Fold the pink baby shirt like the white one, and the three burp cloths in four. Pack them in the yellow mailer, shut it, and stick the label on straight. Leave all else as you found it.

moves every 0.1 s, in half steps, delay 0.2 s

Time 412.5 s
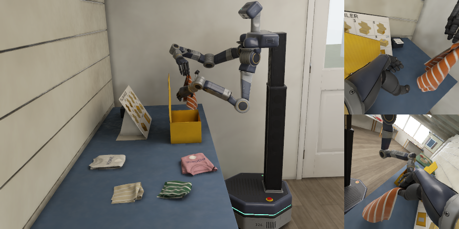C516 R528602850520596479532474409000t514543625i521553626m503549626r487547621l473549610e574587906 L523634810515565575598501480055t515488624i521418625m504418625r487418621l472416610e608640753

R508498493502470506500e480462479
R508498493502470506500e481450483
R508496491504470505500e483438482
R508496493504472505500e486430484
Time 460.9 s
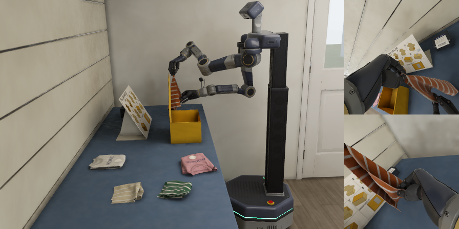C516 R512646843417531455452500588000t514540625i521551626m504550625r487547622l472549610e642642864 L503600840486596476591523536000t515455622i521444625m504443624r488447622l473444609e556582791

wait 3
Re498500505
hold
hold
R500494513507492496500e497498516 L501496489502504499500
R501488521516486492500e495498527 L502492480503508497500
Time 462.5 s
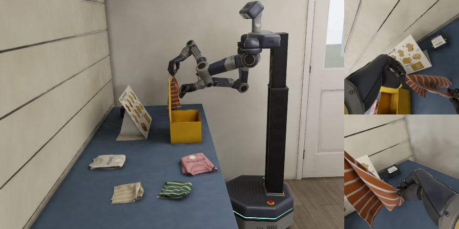C516 R512640854436557449431485571000t514541625i521551626m504550625r487547622l472549609e633635893 L502598832486597482595518524000t515455622i521444625m504443624r488447622l473444609e552587779

R496478520522482490500 L504504480504508499500
R496478518520482491500 L504506480503508497500
R498478518519482489500 L504506482503510497500e496510470
R496476518521484488500 L502508482504510499500
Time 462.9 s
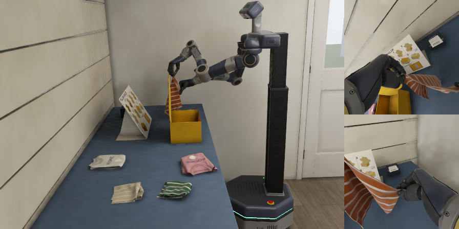C516 R511636859447569451421481558000t514541625i521551626m503550625r487547622l472549609e624622910 L502600828487598486597515519000t515455622i521444625m504443624r488447622l473444609e552590773

R494474515522482490500e459418552 L502510482504508499500
R494476515520482491500e463416547 L504512482505508496500
R494476515519482489500 L505514484505508496500
R496476514519484489500 L503516484503508497500
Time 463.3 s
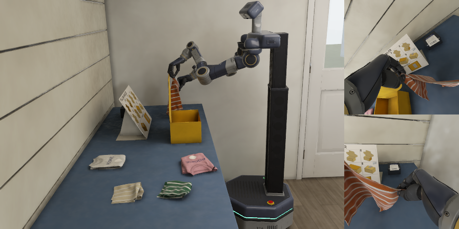C516 R510631863459580456412479543000t514541625i521551626m503550626r487547622l472549609e616605921 L503602825488599490598513512000t515455622i522444625m504443624r488447622l473444609e552593767

R496474512520484491500 L504514486504510499500
R495474510520482491500 L504516488504510499500
R492474509521482488500 L504518488504508499500
R494474508521482488500 L504520488503508497500
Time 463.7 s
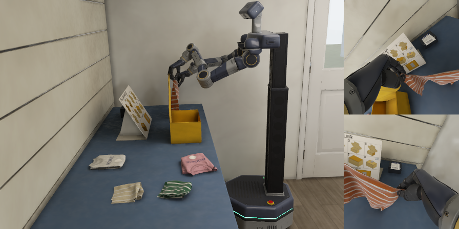C516 R509627866471589465406481529000t514541625i521551626m503550626r487547622l472549610e610588927 L503606822489599493599511506000t515455622i522444625m504443624r488447622l473444609e553598762

R494474506520484491500 L505520490505510496500
R493476504520484491500e473436496 L506522492506510498500
R493476504520482491500e469440490 L506522494504508499500
R494474502520482491500 L504522494503508497500
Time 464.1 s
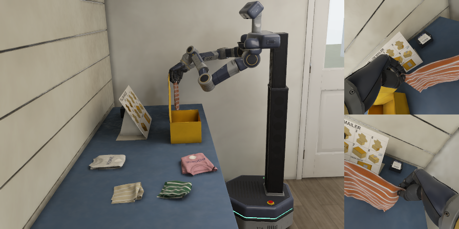C516 R507622869483596476402486513000t514541625i521551626m503550626r487547622l472549610e604574927 L504611821491600497600509499000t515455622i522444625m504443624r488447622l473444609e555603757

R494474502521484488500 L505522496503508497500
R494476502519484489500 L505520496504508499500
R497484499511490494500 L503512497
L503504497502502499500
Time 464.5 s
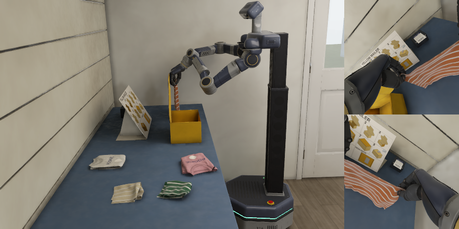C516 R506617870492599488400492500000t514541625i521551626m503550626r487547622l472549610e600566925 L505615820493600500600507494000t515455622i522444625m504443624r488447622l473444609e557606755

hold
L502498499
hold
hold
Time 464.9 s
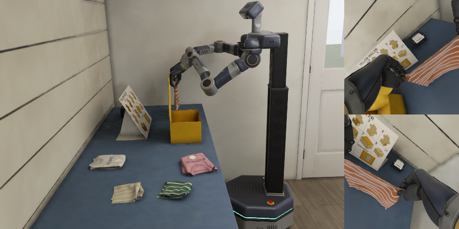C516 R506616870494599491400493497000t514541625i521551626m503550626r487547622l472549610e598563924 L505616820493600501599507492000t515455622i522444625m504443624r488447622l473444609e558607754

hold
hold
hold
hold
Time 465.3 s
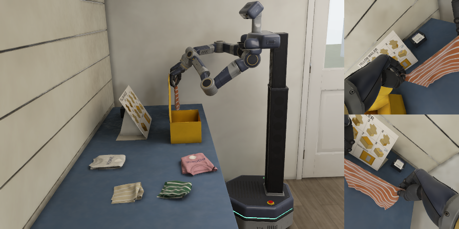C516 R506616870494599491400493498000t514541625i521551626m503550626r487547622l472549610e598563924 L505616820493600501599507492000t515455622i522444625m504443624r488447622l473444609e558607754

hold
hold
hold
hold
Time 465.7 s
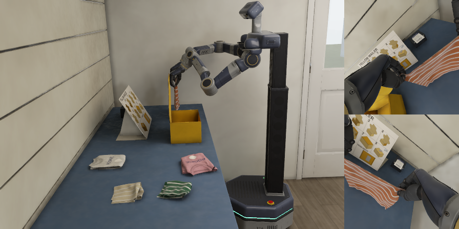C516 R506616870494599491400493498000t514541625i521551626m503550626r487547622l472549609e598563924 L505616820493600501599507492000t515455622i522444625m504443624r488447622l473444609e558607754

hold
hold
hold
hold
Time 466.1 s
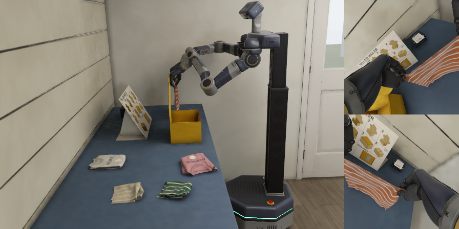C516 R506616870494599491400493498000t514541625i521551626m503550626r487547622l472549609e598563924 L505616820493600501599507492000t515455622i522444625m504443624r488447622l473444609e558607754

hold
hold
hold
hold
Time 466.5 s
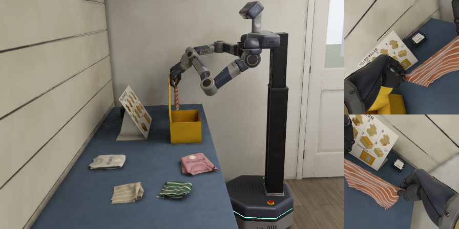C516 R506616870494599491400493498000t514541625i521551626m503550626r487547622l472549609e598563924 L505616820493600501599507492000t515455622i522444625m504443624r488447622l473444609e558607754

hold
hold
hold
hold
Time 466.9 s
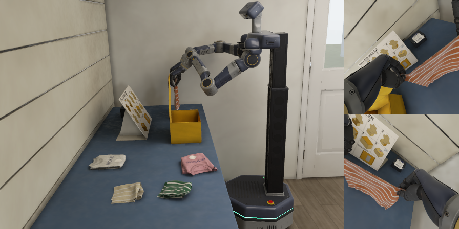C516 R506616870494599491400493498000t514541625i521551626m503550626r487547622l472549609e598563924 L505616820493600501599507492000t515455622i522444625m504443624r488447622l473444609e558607754

hold
hold
hold
hold
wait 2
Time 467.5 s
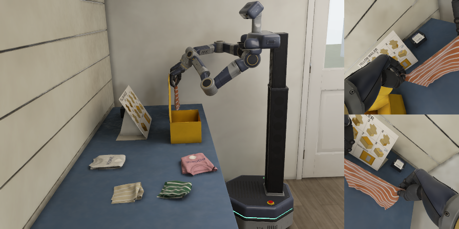C516 R506616870494599491400493498000t514541625i521551626m503550626r487547622l472549610e598563924 L505616820493600501599507492000t515455622i522444625m504443624r488447622l473444609e558607754

hold
hold
hold
hold
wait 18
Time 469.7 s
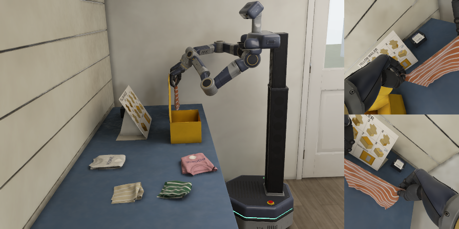C516 R506616870494599491400493498000t514541625i521551626m503550626r487547622l472549610e598563924 L505616820493600501599507492000t515455622i522444625m504443624r488447622l473444609e558607754

hold
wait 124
R503512497503500501500 L503506497
R505524496504500501500 L504512499
R505528496506500500500 L504514499
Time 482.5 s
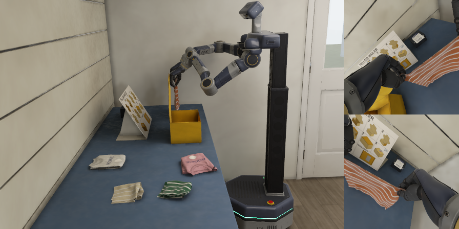C516 R506617870493599492400493498000t513541625i521551626m503550626r487547622l472549609e598564924 L505617820493600501599507492000t515455622i522444625m504443624r488447622l473444609e558608754

R506526498 L506514498
R516524499e506506504 L518516496
R529520498 L530518496
R535518498 L535520498
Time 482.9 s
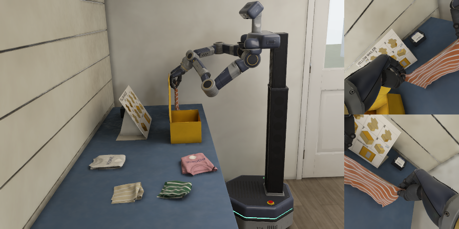C516 R507624870493600494400493497000t513541625i521551626m503551626r487547622l472549610e598566924 L506620820493600501599507492000t515455622i522444625m504443624r488447622l473444609e560610753

R537520498 L535520498
R535520496 L535518498e508516493
R533520497502500499500 L533520497
R533522497e515508507 L532522495
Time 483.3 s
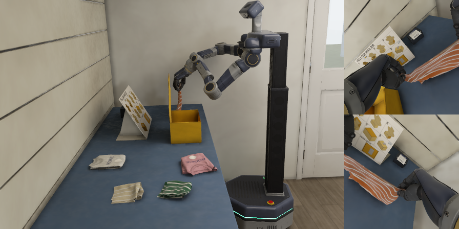C516 R515628870493600494400493497000t513541625i521551626m503551626r487547622l472549610e603569927 L514625820493600501599507492000t515455622i522444625m504443624r488447622l473444609e563614751

R534524499e518506509 L533524497
R533526497 L534526499
R533524497 L533526497
R533526497 L533526497
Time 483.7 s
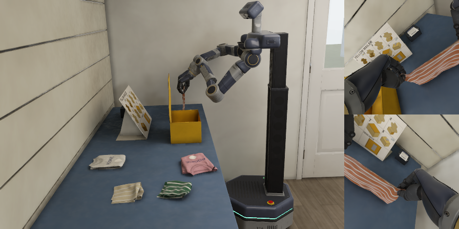C516 R522634870493600495400493497000t513541625i521551626m503551626r487547622l472549610e607571929 L520630820493600501599507492000t515455622i522444625m504443624r488447622l473444609e567619750

R533526497 L533526497
R533526497 L533526497
R534526499 L533526497
R533526497 L533526497
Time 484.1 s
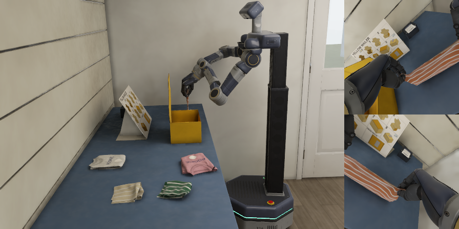C516 R528640870493600495400493497000t513541625i521551626m503551626r487547622l472549609e612576930 L527636820493600501599507492000t515455622i522444625m504443624r488447622l473444609e572624749

R533524497 L533526497
R533526497e522516503 L533526497e521514493
R533526497 L533526497e519512493
R534526499 L533526497
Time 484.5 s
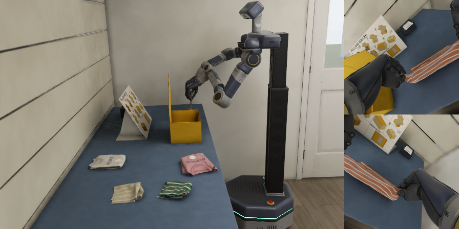C516 R535645869493600495400493497000t513541625i521551626m503551626r487547622l472549609e617581931 L534642819493600501599507492000t515455622i522444625m504443624r488447622l473444609e578628747

R533526497 L533528497
R531526498 L533526497
R533526497 L533526497
R534524499 L531526498
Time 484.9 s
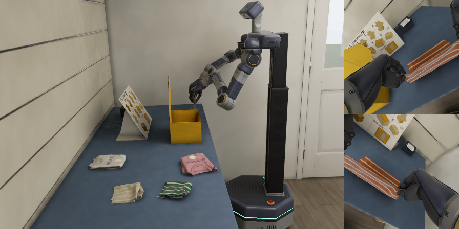C516 R541651869493600495400493497000t513541625i521551626m503551626r487547622l472549609e621584931 L540648819493600501599507492000t515455622i522444625m504443624r488447622l473444609e582631746

R531524498 L529524498
R520514497 L520514497
hold
hold
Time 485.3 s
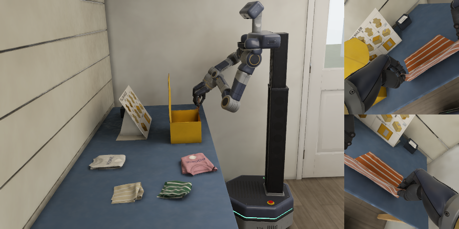C516 R548656869493600495400493497000t513541625i521551626m503551626r487547622l472549609e629590931 L547653819493600501599507492000t515455622i522444625m504443624r488447622l473444609e590635745

hold
hold
hold
hold
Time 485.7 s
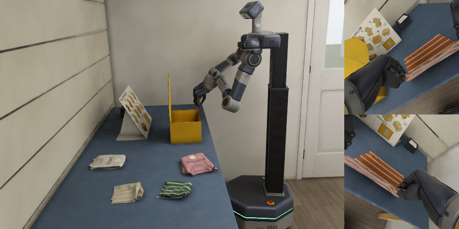C516 R548656869494600495400493497000t513541625i521551626m503551626r487547622l472549610e629590931 L547653819493600501599507492000t515455622i522444625m504443624r488447622l473444609e590635745

hold
hold
hold
hold
hold
L502500499
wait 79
R487498500500500494500 L485498499498500494500
R473498501501500489500 L468496500498500488500
R466500501502500487500e437466496 L460498501499500485500
R466500501502502487500 L462502500499502485500
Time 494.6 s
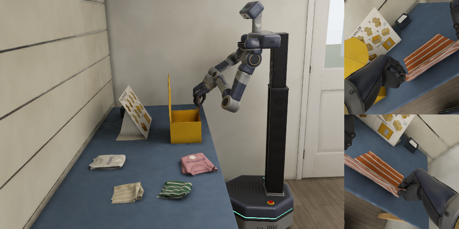C516 R546656870496600495400496497000t513541625i521551626m503551626r487547622l472549609e623587931 L545653819496600500600504492000t515455622i522444625m504443624r488447622l473444609e586633746

R468502500502502487500 L464502500500500487500e468478505
R471504502502502487500 L466504501500500487500
R471506502502500487500 L466508501500500487500
R471508502502500487500 L466512501499500485500
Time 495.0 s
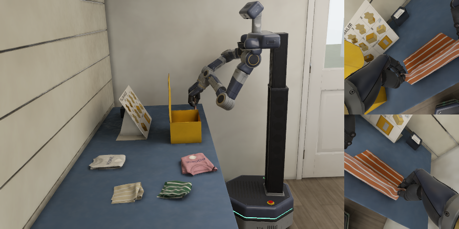C516 R539657870507600496400507498000t513541625i521551626m503551626r487547622l472549609e611582929 L536654820507600499599493492000t515455622i522444625m504443624r488447622l473444609e579629748

R471512502502502487500 L466514501499500485500
R473514501501502485500 L467516503500502487500
R473514501502500487500 L469518502500502487500
R475514500502500487500 L471518502500500487500
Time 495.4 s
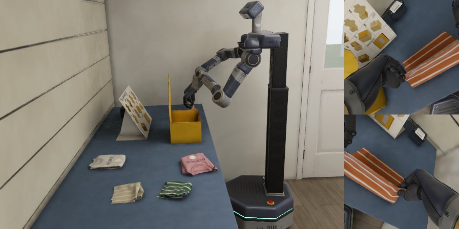C516 R533660871518598497402518499000t513541625i521551626m503551626r487547622l472549609e602580925 L529657821518598498598482492000t515455622i522444625m504443624r488447622l473444609e574626750

R477518501502502487500 L473520501500500487500
R477520501502502487500e459502472 L473522501500500487500
R477520501502502487500 L475524502500500487500
R477520501502500487500 L475526500497500486500
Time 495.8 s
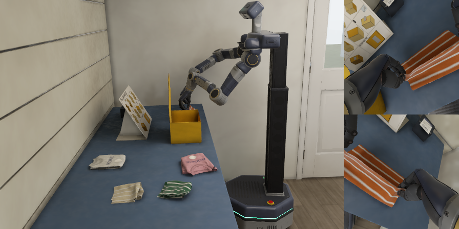C516 R527664871529596497404529500000t513541625i521551626m503551626r487547622l472549609e594580920 L523661821528596497595472491000t515455622i522444625m504443624r488447622l473444609e570622753

R481524500502500487500 L477528500497500486500
R482524502502502487500 L479528501500500487500
R484526501502502487500 L481528500500500487500
R485524501502500487500 L483528500500500487500
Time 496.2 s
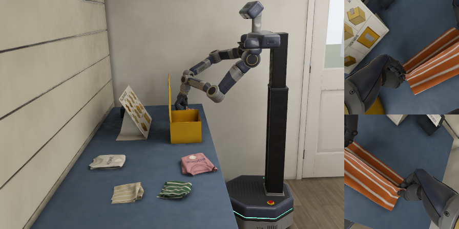C516 R523669872539592498408539501000t513541625i521551626m503551626r487547622l472549609e587583914 L517668822539592496592461492000t515455622i522444625m504443624r488447622l473444609e567619758

R487518500501500489500 L483522500501500489500
R489512499502500493500 L487514500499500492500
R489508499502500493500 L489510499498500494500
R490508501500500494500 L491510499500500494500
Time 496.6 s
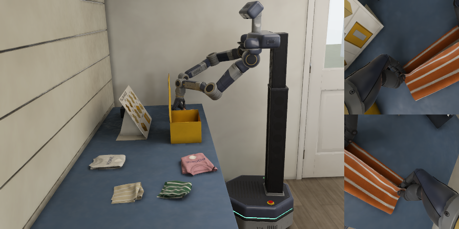C516 R519674872547588499412547502000t513541625i521551626m503551626r487547622l472549609e582587908 L513673822547588496588452492000t515455622i522444625m504443624r488447622l473444609e564615763

R492508501500500494500 L489510499500500494500
R491508499500500494500 L489510499500500494500
hold
hold
